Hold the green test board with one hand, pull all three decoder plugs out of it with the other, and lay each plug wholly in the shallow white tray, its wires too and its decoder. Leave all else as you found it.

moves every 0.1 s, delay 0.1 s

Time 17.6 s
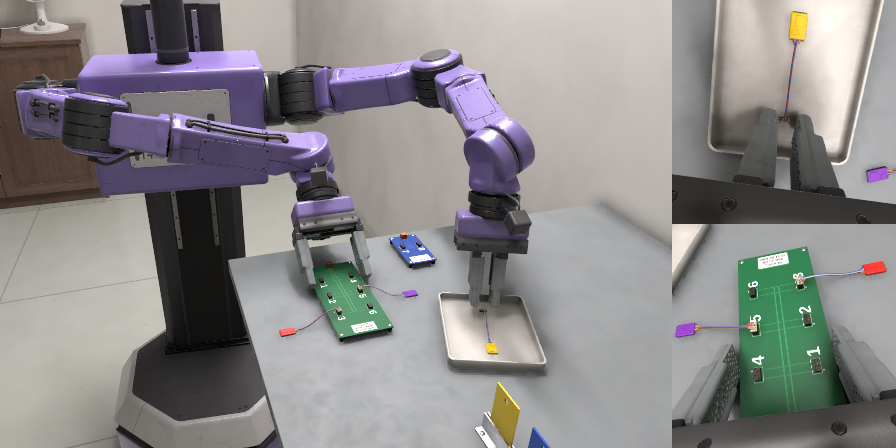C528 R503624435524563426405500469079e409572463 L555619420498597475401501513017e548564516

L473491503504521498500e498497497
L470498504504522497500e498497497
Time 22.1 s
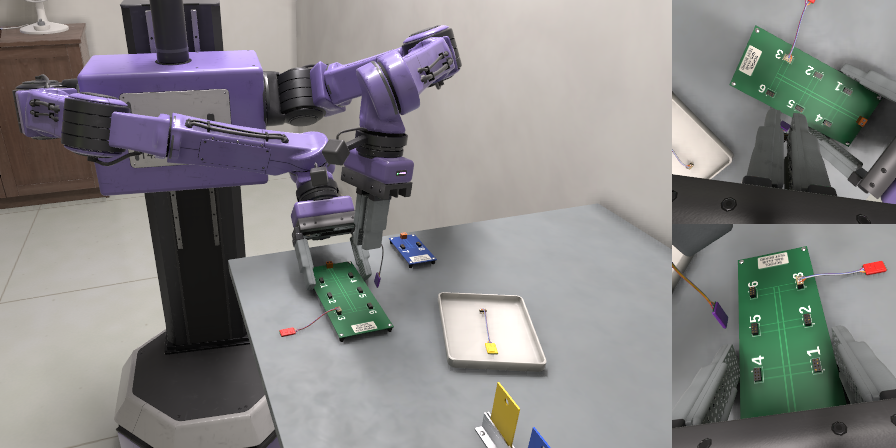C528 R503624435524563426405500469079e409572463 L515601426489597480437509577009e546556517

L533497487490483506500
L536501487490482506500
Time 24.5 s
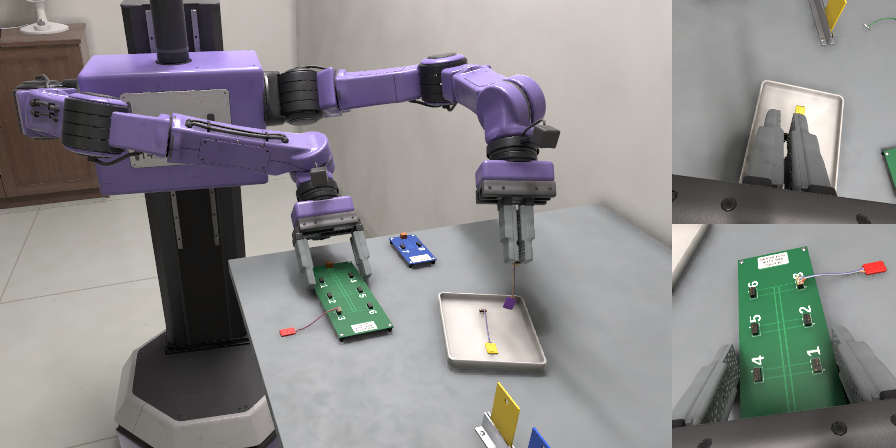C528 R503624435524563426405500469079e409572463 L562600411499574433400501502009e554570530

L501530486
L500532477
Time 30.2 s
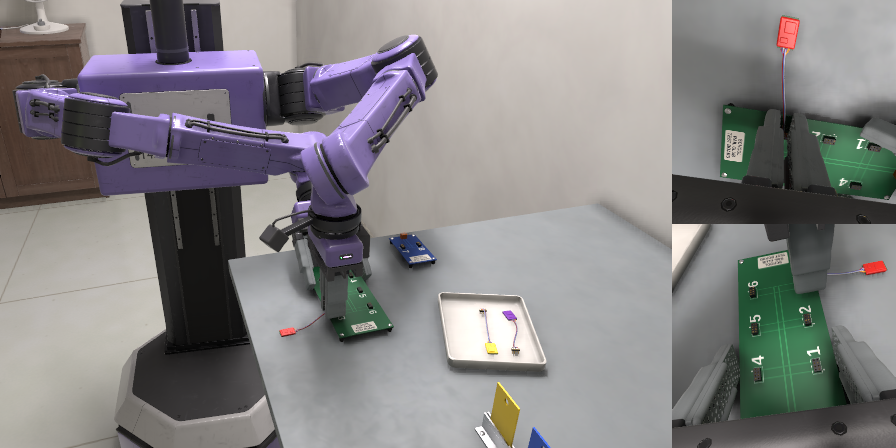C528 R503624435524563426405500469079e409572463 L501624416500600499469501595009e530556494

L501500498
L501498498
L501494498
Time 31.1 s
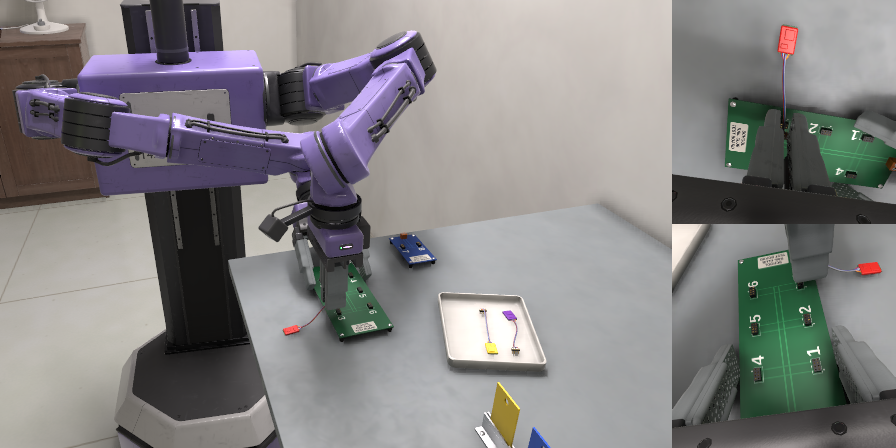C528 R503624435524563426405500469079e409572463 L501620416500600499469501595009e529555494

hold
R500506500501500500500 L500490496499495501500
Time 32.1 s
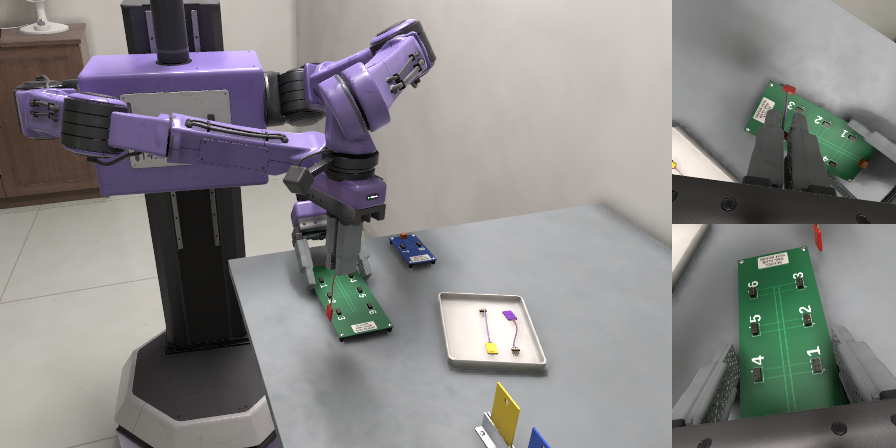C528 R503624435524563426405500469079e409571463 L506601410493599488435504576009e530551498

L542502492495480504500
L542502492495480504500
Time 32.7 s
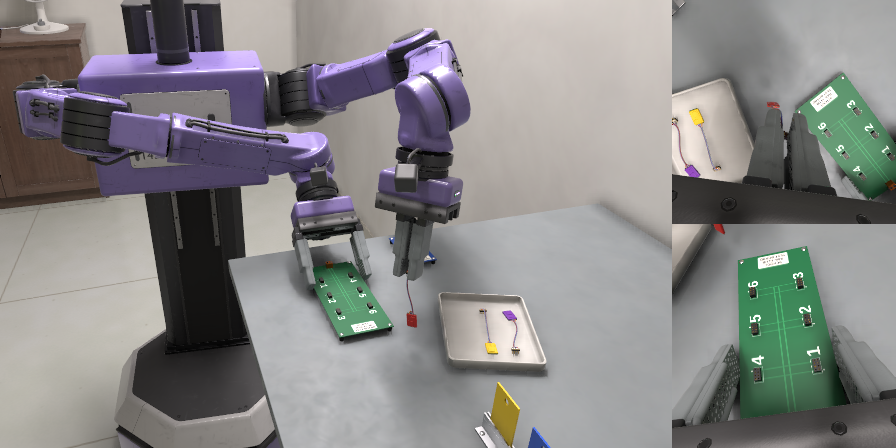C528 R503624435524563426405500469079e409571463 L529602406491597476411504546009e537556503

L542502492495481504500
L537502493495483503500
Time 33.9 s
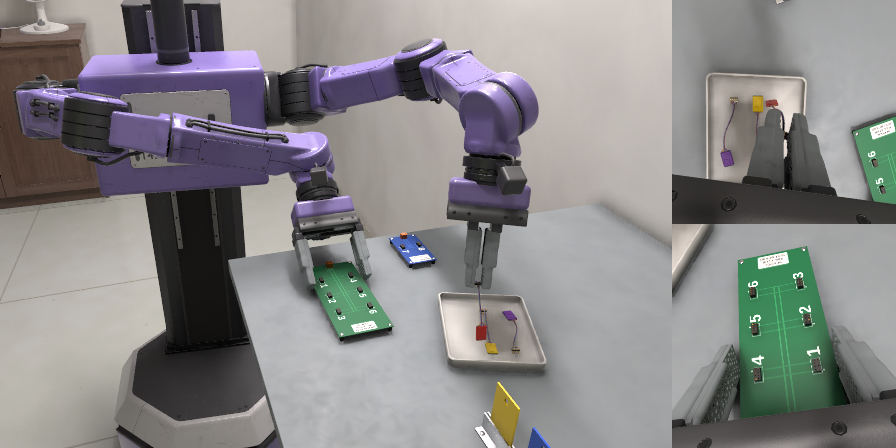C528 R503624435524563426405500469079e409571463 L547603403494594467402500518009e540559504

L500518501
L501524509
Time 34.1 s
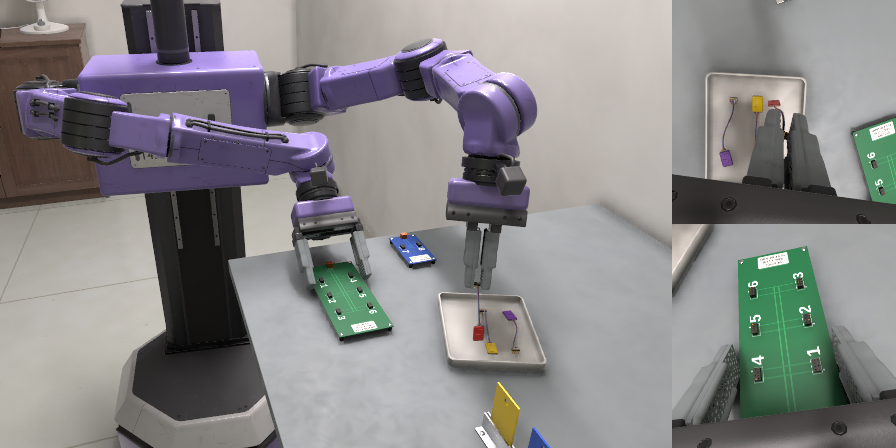C528 R503624435524563426405500469079e409571463 L547604403494594467402500518009e540560504

L502525518
L502525526
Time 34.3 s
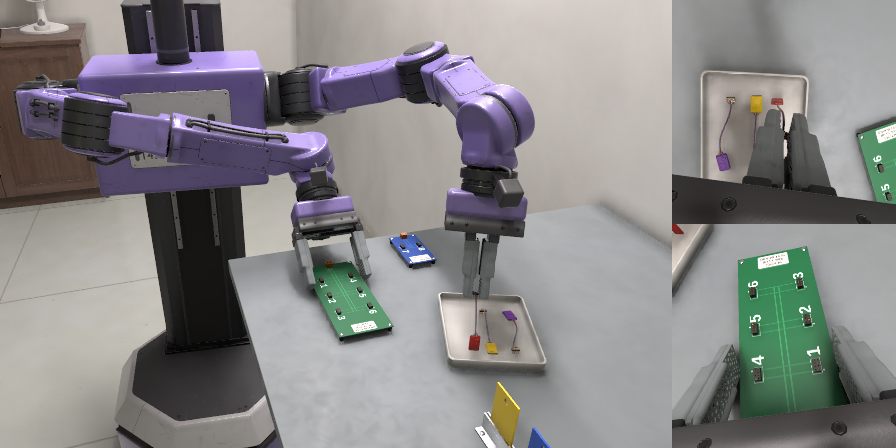C528 R503624435524563426405500469079e409571463 L547609404494594467402500518009e543561507

L501525529
L501526527
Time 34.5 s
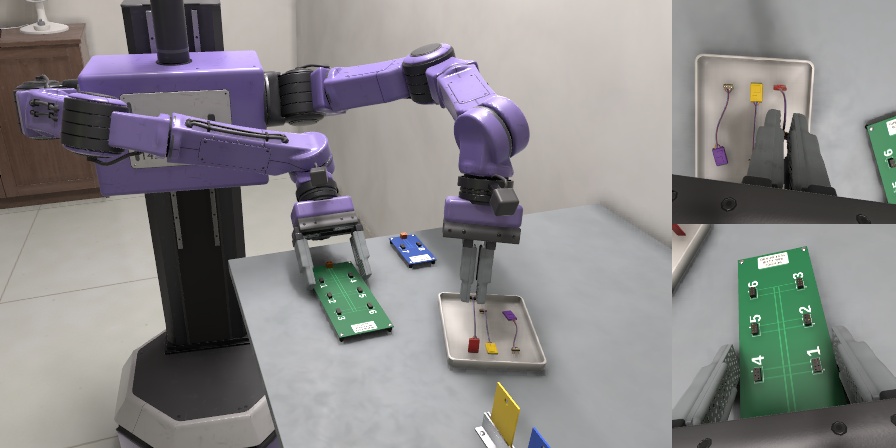C528 R503624435524563426405500469079e409571463 L547613409494594466402500518009e546563513

L501526522
L501524516
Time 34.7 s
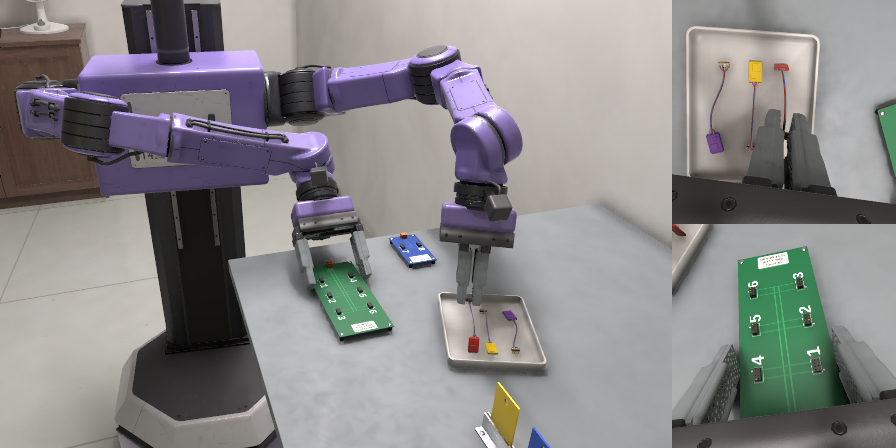C528 R503624435524563426405500469079e409571463 L548618414494594466402500518009e549565517

L500520510
L500512504
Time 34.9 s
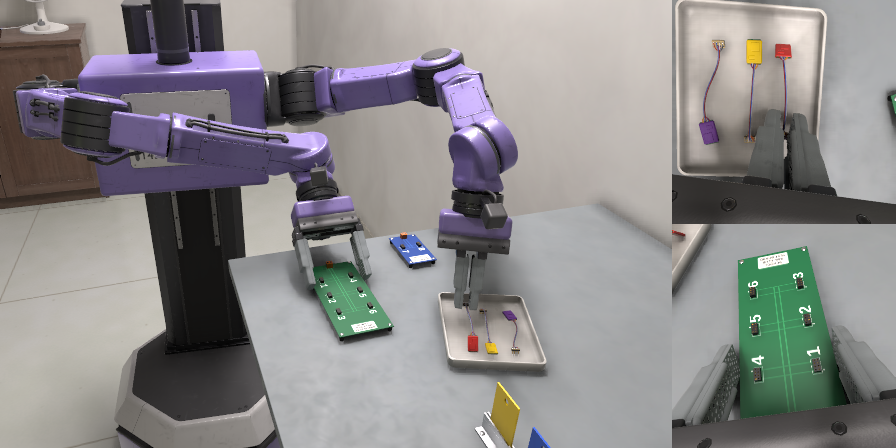C528 R503624435524563426405500469079e409571463 L548623417494594467402500518009e550567519

hold
hold
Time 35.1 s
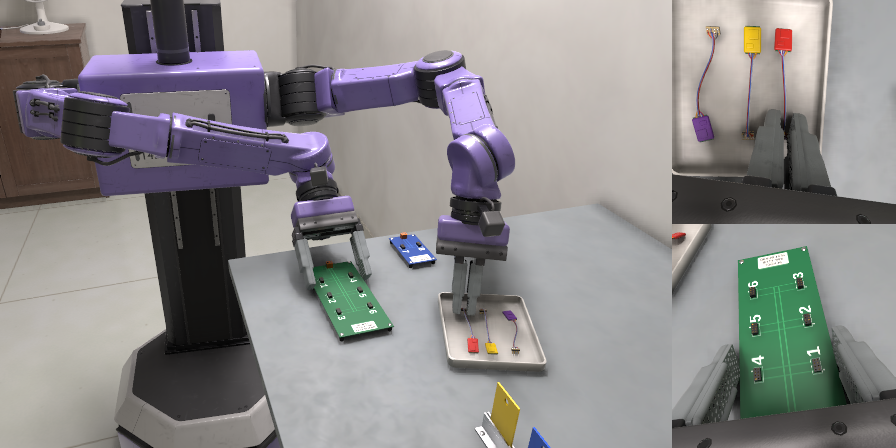C528 R503624435524563426405500469079e409571463 L548624417494594467402500518009e550567519

R500500500500500500515 L500501500500500500510
L500501500500500500508
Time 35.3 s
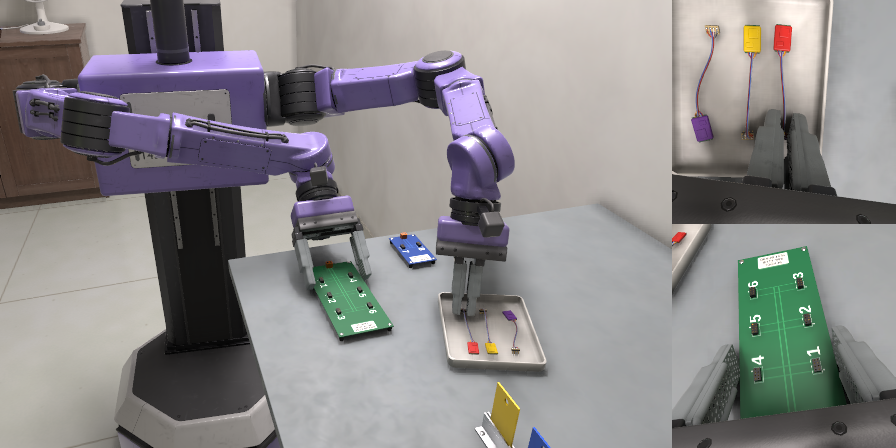C528 R503624435524563426405500469080e409571463 L548624417494594466402500518009e550567519

hold
R499494501 L500493500
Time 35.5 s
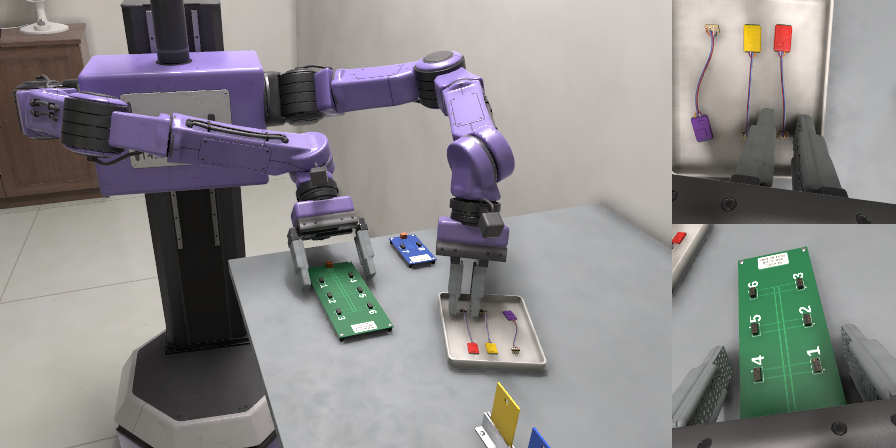C528 R503624435524563426405500469094e409571463 L548625417494594467402500518017e550567519

R498485504 L499483500
R497474509 L500470501
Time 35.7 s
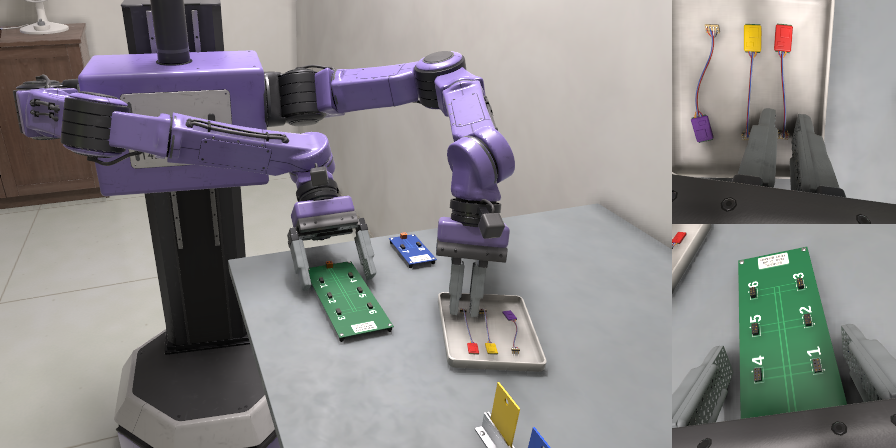C528 R503623435524563426405500469094e408570463 L548624417494594466402500518017e550566519

R495468514 L500461503
R494463518 L501455506
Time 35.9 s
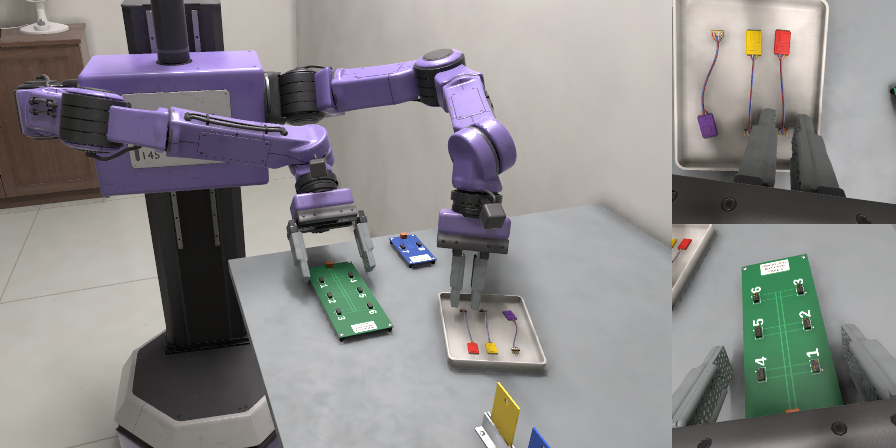C528 R502618437524563426405500469094e408567463 L548618417494594466402500518017e550564520

R493462521 L501453508500500500540
R493466520 L501457507500500500540
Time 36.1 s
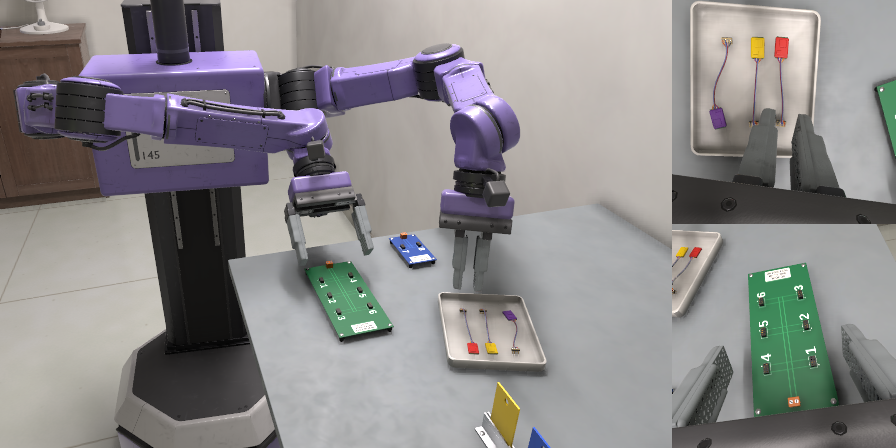C528 R501611440524563426405500469094e407562464 L548610419494594466402500518017e549562521

R494473517 L501465506500500500540
R496483511 L500477504501500500537
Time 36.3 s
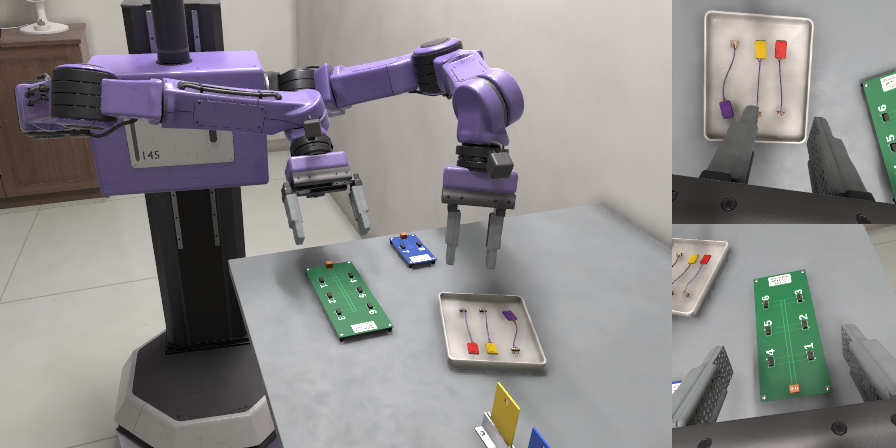C528 R500605444524563426405500469094e406559465 L548602420494594466402500518058e549560522

R499491505
hold
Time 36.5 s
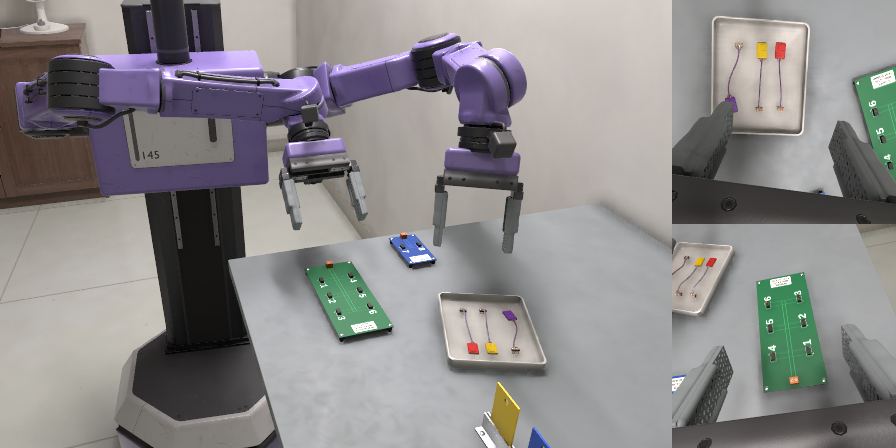C528 R499602446524563426405500469094e406557465 L548598421494594466402500518094e548559522

hold
hold
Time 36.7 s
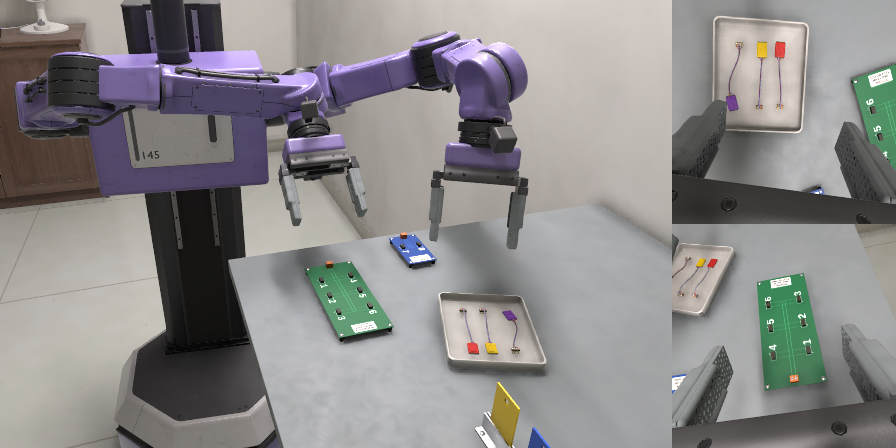C528 R499602446524563426405500469094e406557465 L548598421494594467402500518094e548559522

hold
hold
hold
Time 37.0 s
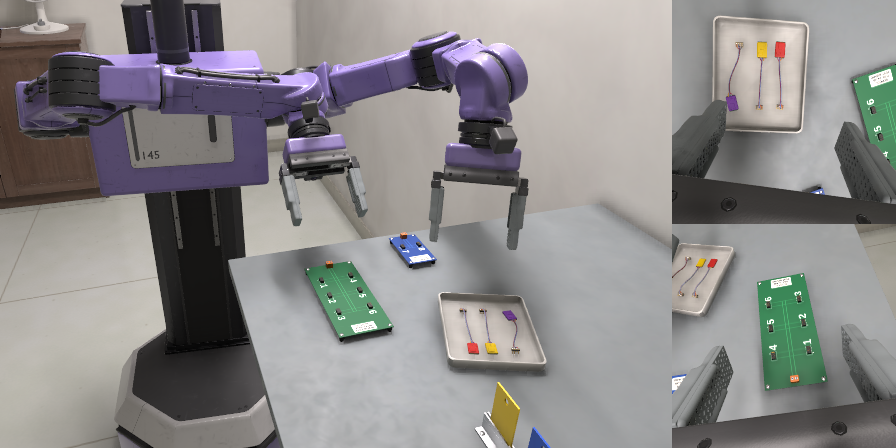C528 R499602446524563426405500469094e406557465 L548598421494594467402500518094e548559522

hold
L499499500
L499498501
hold
L499498501
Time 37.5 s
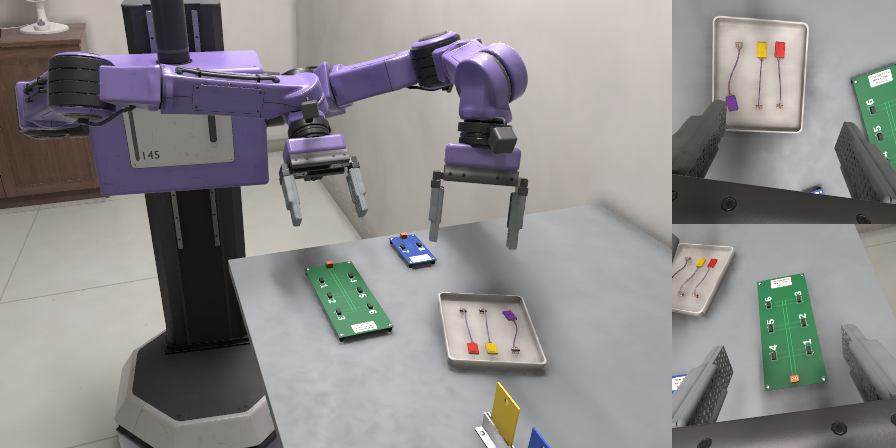C528 R499602446524563426405500469094e406557465 L548597421494594467402500518094e548558522

hold
hold
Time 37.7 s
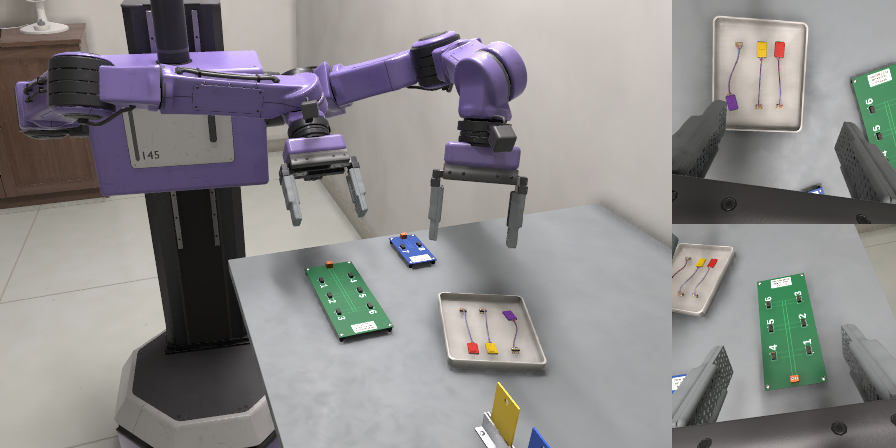C528 R499602446524563426405500469094e406557465 L548597421494594467402500518094e548558522

hold
hold
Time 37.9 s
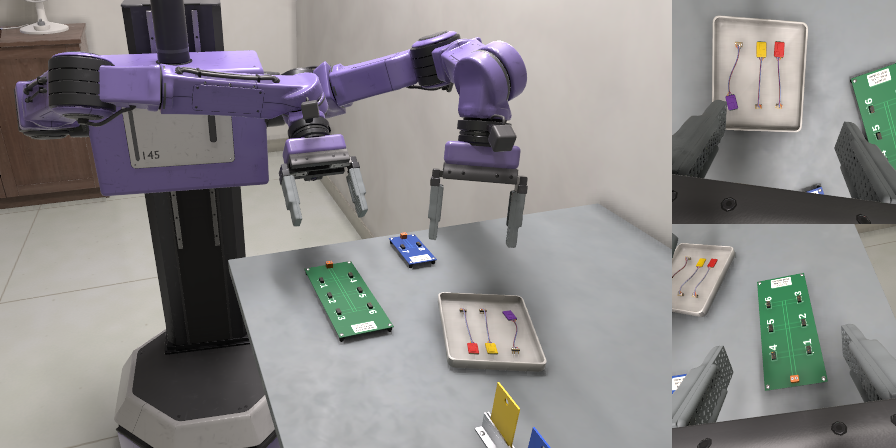C528 R499602446524563426405500469094e406557465 L548597421494594467402500518094e548558522

hold
hold
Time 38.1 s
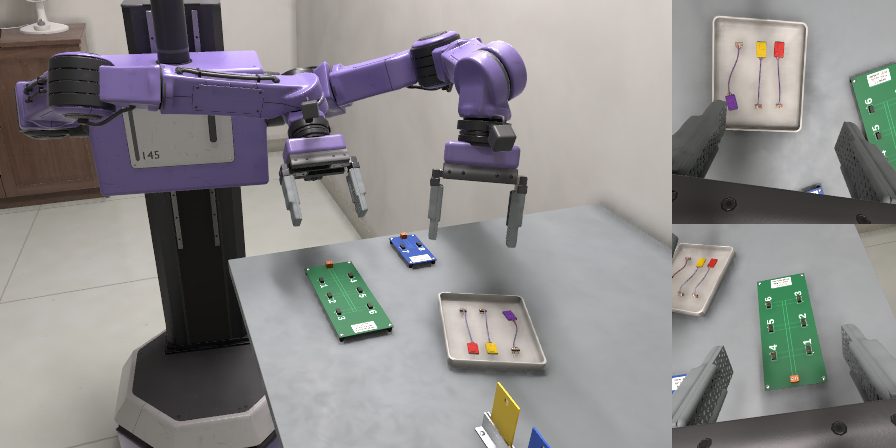C528 R499602446524563426405500469094e406557465 L548597421494594467402500518094e548558522

hold
hold
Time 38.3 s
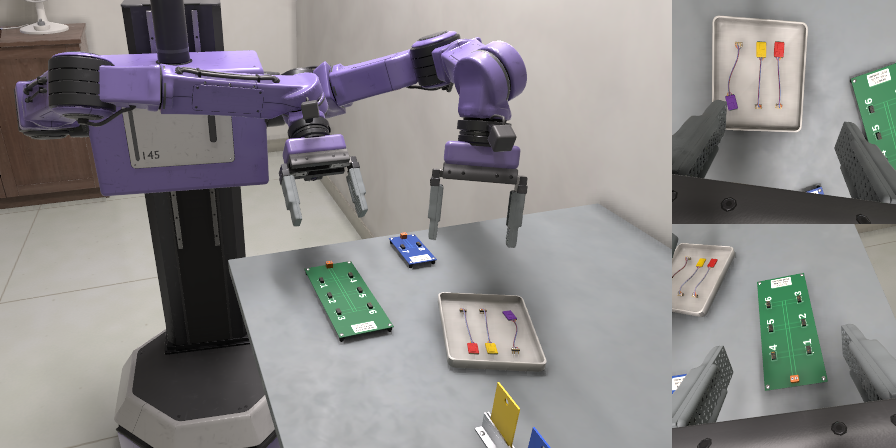C528 R499602446524563426405500469094e406557465 L548597421494594467402500518094e548558522

hold
hold
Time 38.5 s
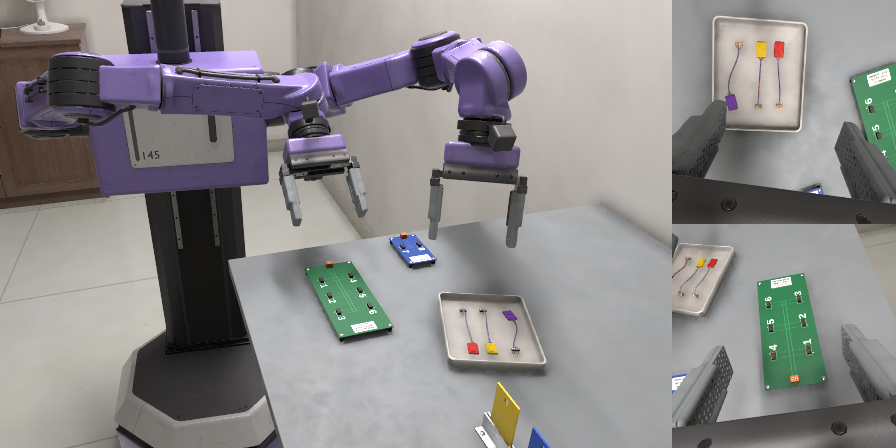C528 R499602446524563426405500469094e406557465 L548597421494594467402500518094e548558522

done
